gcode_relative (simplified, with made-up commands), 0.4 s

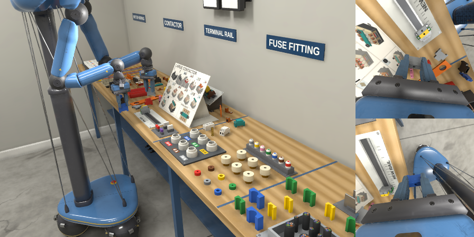R 240 -215 985, 0 0 -100, -96 -27 0, 31. L 415 -47 999, 0 0 -100, -82 57 0, 31. Base. Camera 251 -2064 1623, 14 91 -38, 98 -19 -8

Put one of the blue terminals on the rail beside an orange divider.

T1 G91 G1 X0.0 Y0.0 Z0.0 A0.0 B0.0 C0.0 S0.0
T2 G91 G1 X-12.8 Y-25.0 Z-3.3 A-0.2 B0.0 C15.7 S1.2
